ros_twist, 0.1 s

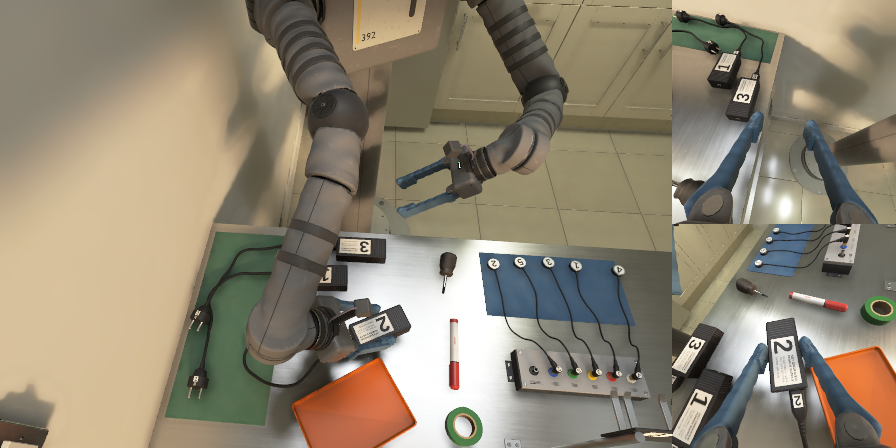R 653 -289 67, 3 71 -71, 100 -4 0, 49. L 423 -105 91, -35 -68 -64, -89 45 0, 64. Camera 854 -462 814, -50 22 -84, 41 91 0

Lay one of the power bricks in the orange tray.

right_twist: {linear: {x: 0.054, y: -0.082, z: -0.003}, angular: {x: 0.01, y: 0.00, z: -0.72}}
right_gripper: {position: 0.039}
left_twist: {linear: {x: 0.000, y: 0.000, z: 0.000}, angular: {x: 0.00, y: 0.00, z: 0.00}}
left_gripper: {position: 0.064}
